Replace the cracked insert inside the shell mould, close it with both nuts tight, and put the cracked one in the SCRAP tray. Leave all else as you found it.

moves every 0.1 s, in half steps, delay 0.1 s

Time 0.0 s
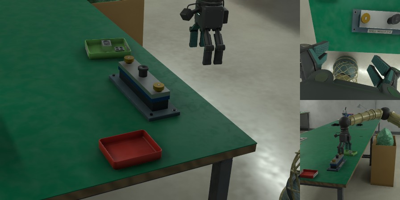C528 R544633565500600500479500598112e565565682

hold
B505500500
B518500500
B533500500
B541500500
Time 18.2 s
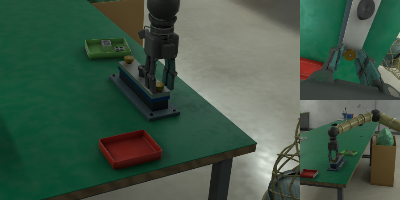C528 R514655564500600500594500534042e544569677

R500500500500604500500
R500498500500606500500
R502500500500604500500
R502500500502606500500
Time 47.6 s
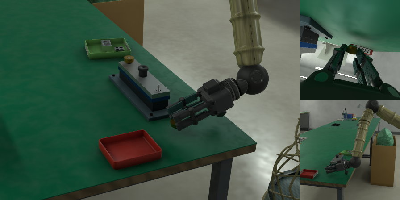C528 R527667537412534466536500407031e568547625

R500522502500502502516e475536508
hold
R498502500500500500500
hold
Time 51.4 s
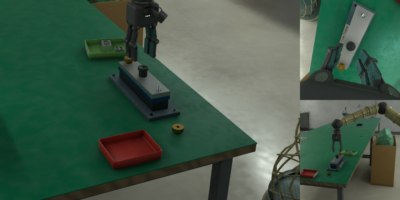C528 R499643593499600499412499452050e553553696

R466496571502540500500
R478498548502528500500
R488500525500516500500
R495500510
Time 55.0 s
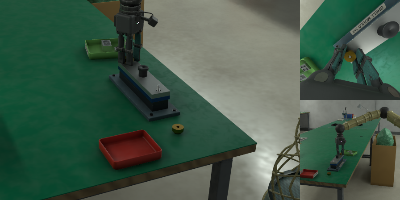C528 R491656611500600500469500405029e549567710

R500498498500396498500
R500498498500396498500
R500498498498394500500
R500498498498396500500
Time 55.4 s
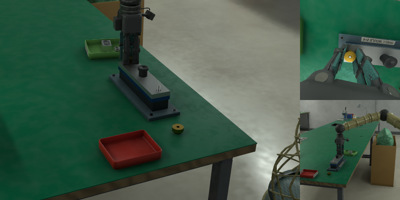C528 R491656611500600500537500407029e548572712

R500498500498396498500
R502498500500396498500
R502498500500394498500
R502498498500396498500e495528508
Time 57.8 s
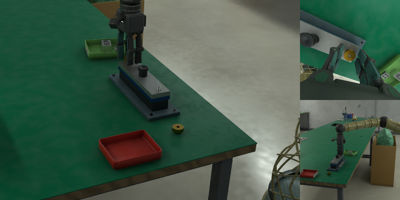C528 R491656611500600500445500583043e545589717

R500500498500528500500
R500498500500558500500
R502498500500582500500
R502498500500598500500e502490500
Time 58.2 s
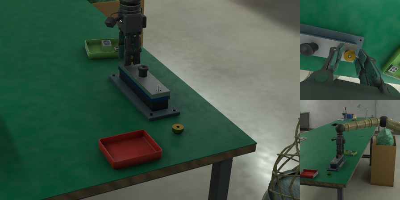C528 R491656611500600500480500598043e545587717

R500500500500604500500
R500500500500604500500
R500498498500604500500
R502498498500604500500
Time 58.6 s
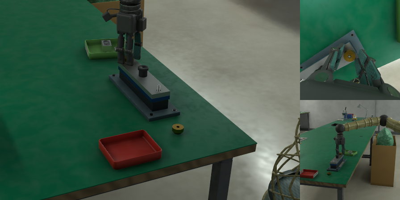C528 R491656611500600500547500588043e546585716

R502500500500606500500e502490498
R500500500500606500500
R500498500500606500500
R500498500500604500500
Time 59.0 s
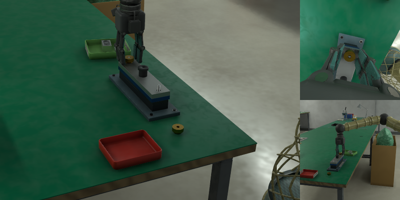C528 R491656611500600500598500518043e547580715

R502498500500604500500
R500500500500604500500
R500498498500604500500
R500498498500604500500e503482492
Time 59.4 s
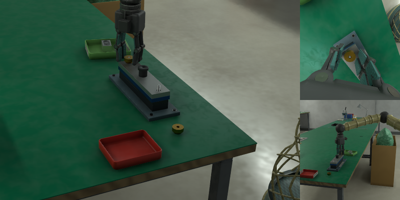C528 R491656611500600499582500443043e548575714

R500498500500604500500
R500500500500606500500
R502500500500604500500
R502498498500604500500
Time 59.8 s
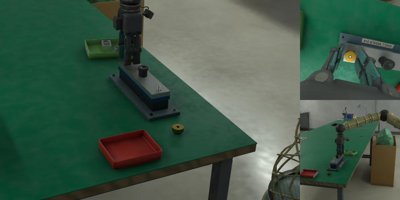C528 R491656611500600499527499404043e548572713

R500500500502604500500e505478490
R500498500502604500500
R500500500500604500500
R502498500500606500500
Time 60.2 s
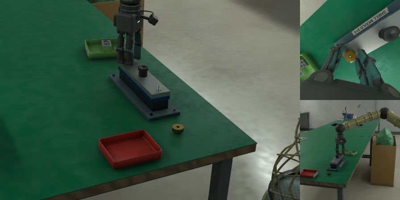C528 R491656611500600500442500419043e550565710

R502498498500604500500
R500500498500594500500
R500498500500580500500
R500498502500548500500
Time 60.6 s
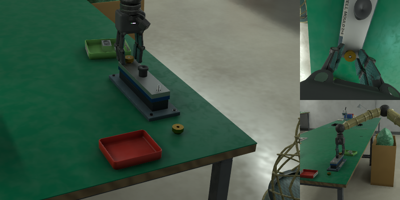C528 R491656611500600500403500476043e552558706

R500498500500518500500
hold
R502500498502500500460
R502500498502498500460
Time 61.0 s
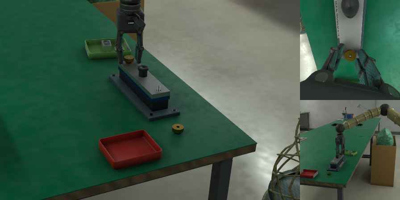C528 R491656611500600500401500484043e552558706

R500500498500498500460
hold
hold
R502500500500476500500
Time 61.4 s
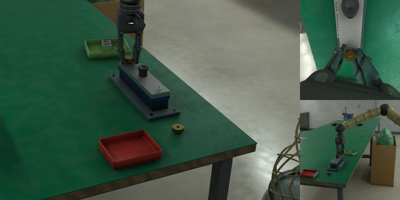C528 R491655611500600500401500483029e552558705

R502500500500444500500
R502500500500420500500
R502500500500404500500e490536521
R502500500500396500500
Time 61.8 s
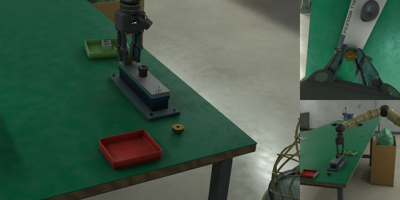C528 R491655611500600500424500435029e551563708

R502500500500394500500
R502500500500394500500
R502500500500394498500
R502500500500392498500
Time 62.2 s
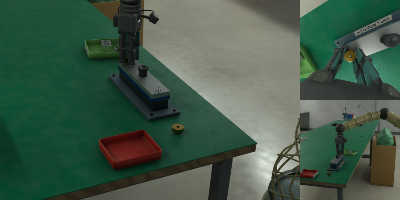C528 R491655611499600500484500401029e550567711

R502500500500394498500
R502500500500394498500
R502498500500394498500
R502498500500392498500
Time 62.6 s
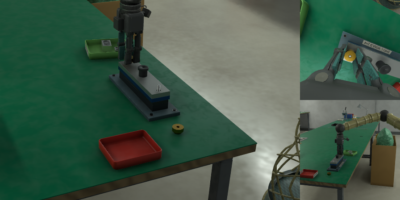C528 R491655611500600500559500419029e548573713

R502498500500394498500
R502498500500396498500e495528510
R502498500500394498500
R502498500500394498500
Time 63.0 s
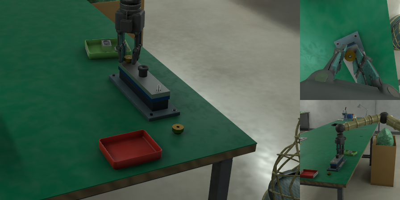C528 R491655611500600500599500485029e547578715

R502498500500394498500
R502498500500394498500
R502498500500396500500
R502498500500396500500
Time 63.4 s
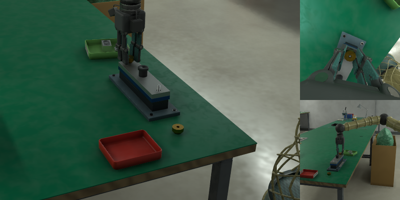C528 R491655611500600500579500561029e546582716

R502498500500396500500
R502498500500394500500e496522504
R502498500500394500500
R502498500500396500500
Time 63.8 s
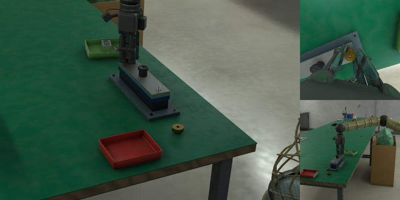C528 R491655611500600500503500600029e545587717

R502498500500404500500
R502498500500418500500
R502498500500446500500
hold
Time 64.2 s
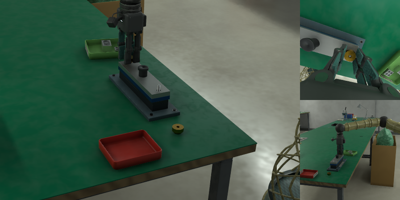C528 R491655611500600500449500586029e545588717

hold
R502498500500500500514
hold
hold
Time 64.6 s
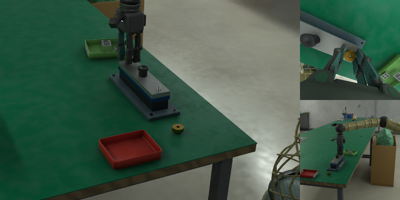C528 R491655611500600500445500583035e545589717

hold
R500500500
R500500500502522500500
R500500500502552500500
R502500498500578500500e500498500
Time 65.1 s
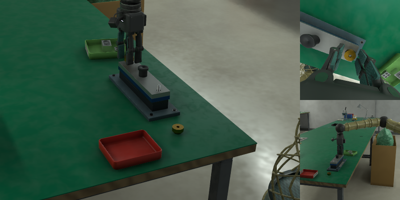C528 R491655611500600500450500587043e545588717

R502498500500596500500
R500500500500604500500
R500500498500606500500
R502500500500604500500
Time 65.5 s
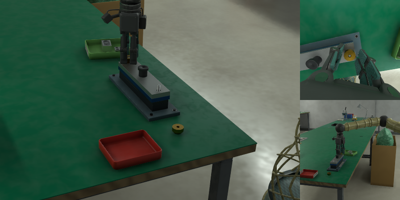C528 R491655611500600500526500597043e546585716

R500498500500604500500
R500498500500606500500
R500500500500604500500e502488498
R500498500500604500500
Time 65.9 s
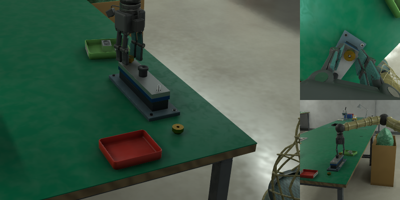C528 R491655611501600500582500558043e546582716

R500500500500604500500
R500498498500604500500
R502500498502604500500
R502498500502606500500e506480496
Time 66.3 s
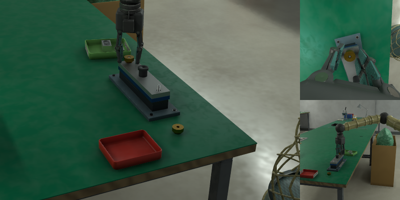C528 R491655611501600499596499474043e547577714

R502500500500606500500
R500498500500604502500
R500498500500604502500
R500500500500604500500e504484494
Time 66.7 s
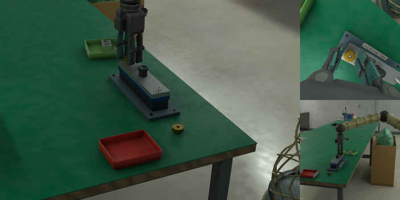C528 R491655611500600500557500418043e548573713

R500500500500604500500
R500500500500604500500
R502498498500606500500
R502498498500606500500
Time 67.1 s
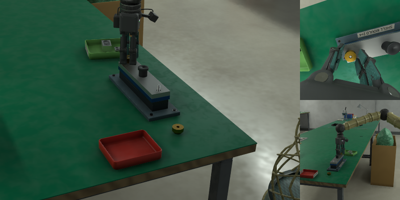C528 R491656611500600500482500402043e549569712

R500500500500604500500
R498498500500604500500
R500498500502596500500
R502498498502582500500
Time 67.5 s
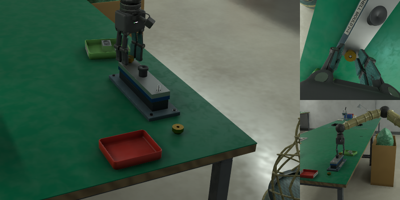C528 R491655611500600500417500444043e551562708

R502500500500556500500e504488494
R500500500500524500500
hold
R500500498500500500460
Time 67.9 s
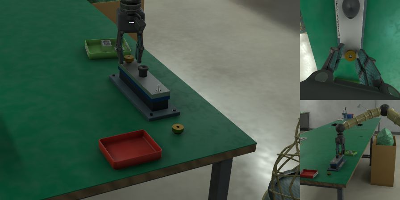C528 R491655611500600500401500484043e552559706

R500498500500500500460
R500498500500500500463
hold
R502498500500498500500
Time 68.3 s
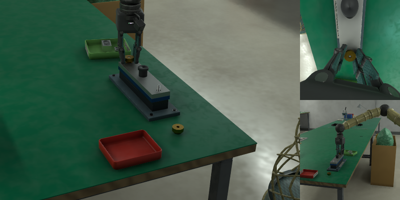C528 R491655611500600500401500484029e552559706

R502498500500480500500
R502498500500452500500
R502498500500424500500
R502498500500404500500
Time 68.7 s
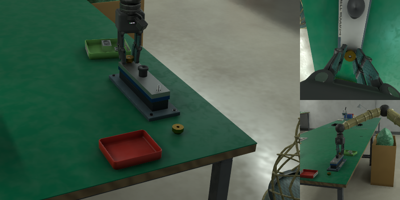C528 R491655611500600500405500468028e552560707

R502498500500398500500
R502498500500396500500
R502498500500396500500
R502498500500396500500
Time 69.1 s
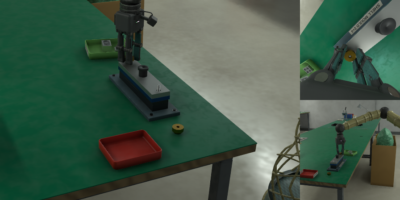C528 R491655611500600500453500412028e550566710

R502498500500394500500e493532517
R502498500500394500500
R502498500500394498500
R502498500500394498500
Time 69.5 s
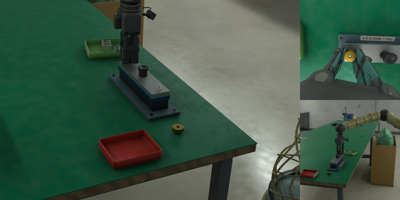C528 R491655611499600500529500404028e548572713

R502498500500396500500
R502498500500396500500
R502498500500394498500
R502498500500394498500
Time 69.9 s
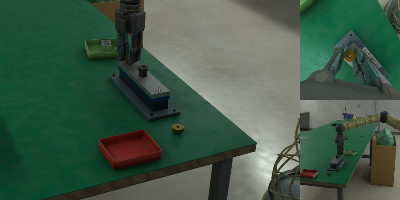C528 R491655611500600500589500454028e547576714

R502498500500396500500e495526508
R502498500500396500500
R502498500500396498500
R502498500500394498500
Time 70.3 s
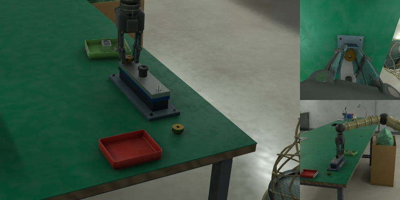C528 R491655611500600500592500540028e546582716

R502498500500394500500
R502498500500394500500
R502498500500396498500
R502498500500396500500e496520502
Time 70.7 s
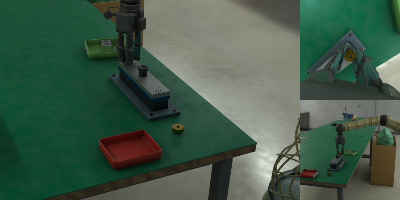C528 R491655611500600500544500590028e546585716

R502498500500394500500
R502498500500402500500
R502498500500414500500
R502498500502440500500
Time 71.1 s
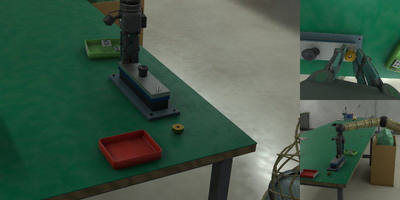C528 R491655611500600500462500592028e545589717

hold
R502498500500494500500
hold
hold
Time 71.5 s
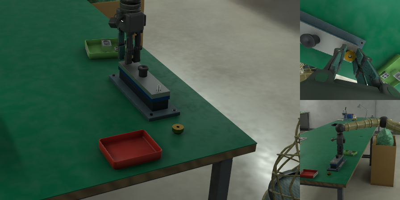C528 R491655611500600500445500583028e545589717

R502498500500502500514
hold
hold
hold
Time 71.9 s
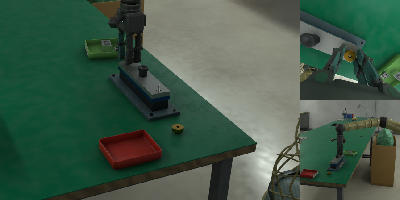C528 R491655611500600500445500584043e545589717

R500500500500516500500
R500498500500546500500
R502498500500574500500e500494496
R502498498502592500500
